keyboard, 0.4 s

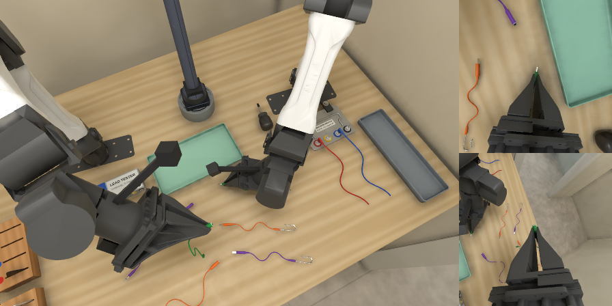R -48 419 70, 75 61 -26, 19 -57 -80, 6. L -19 673 220, -45 89 0, 1 1 100, 5. Camera 687, -2 91 41, 100 2 0

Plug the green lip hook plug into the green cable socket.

R> x6 L> a2 s2 k1 j1 x5
